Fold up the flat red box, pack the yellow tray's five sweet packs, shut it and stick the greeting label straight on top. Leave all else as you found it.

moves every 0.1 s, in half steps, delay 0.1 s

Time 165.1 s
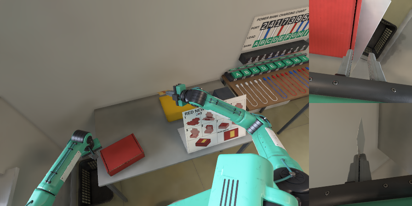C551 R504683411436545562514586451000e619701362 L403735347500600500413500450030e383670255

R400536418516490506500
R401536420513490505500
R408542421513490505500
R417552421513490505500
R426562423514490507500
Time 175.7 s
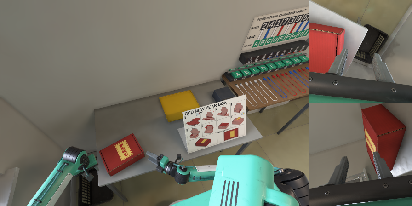C551 R478734344418516556509598485049e615742320 L406726320500600500413500450051e381661231

hold
hold
hold
hold
hold
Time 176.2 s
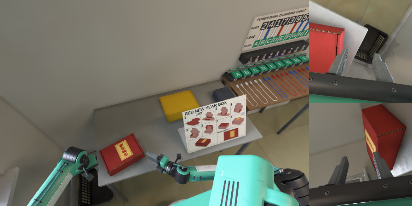C551 R478734344418516556509598485049e615742320 L406726320500600500413500450051e381661231

done
